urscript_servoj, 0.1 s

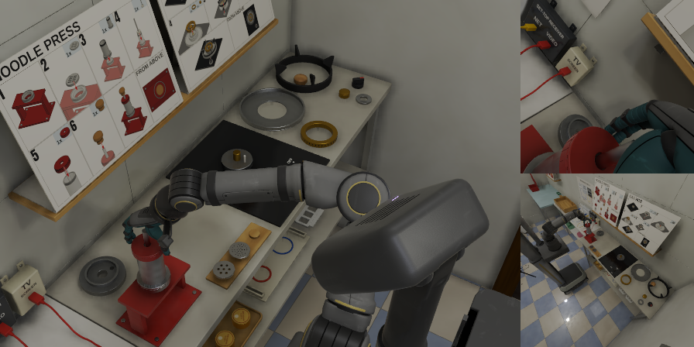R joints -94 -46 -82 112 -63 47 28, 498 -48 227, -1 -1 -100, 100 10 -1, 74, tips 13 -4 104, 17 82 105, 3 82 105. Torso joints 537. Base. Camera -104 538 1186, 36 -63 -69, -87 -50 0
servoj([-1.6415, -0.8067, -1.4227, 1.9561, -1.0992, 0.8280, 0.4830])
rq_move(22)
set_thumb([0.013, -0.004, 0.104])
set_index([0.017, 0.082, 0.105])
set_middle([0.003, 0.082, 0.105])
set_torso([0.537])
set_base([0.000, 0.000, 0.0000])

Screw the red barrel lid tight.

servoj([-1.7394, -1.1583, -1.3699, 1.7815, -0.9790, 1.0383, -0.2385])
rq_move(21)
set_thumb([0.013, -0.005, 0.104])
set_middle([0.003, 0.083, 0.105])
set_torso([0.538])
set_base([0.000, 0.000, -0.0002])
